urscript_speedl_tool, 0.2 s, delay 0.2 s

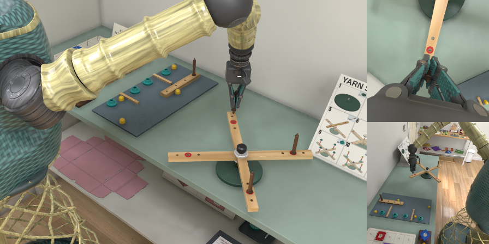R 204 953 1402, -1 100 0, -100 -1 1, 4. Base. Camera 1109, 1 60 80, 100 -2 0

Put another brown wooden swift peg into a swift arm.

speedl(in_tool([0.000, 0.000, 0.000, 0.00, 0.00, 0.00]), a=5)
rq_move(255)
set_base([0.000, 0.000, 0.00])
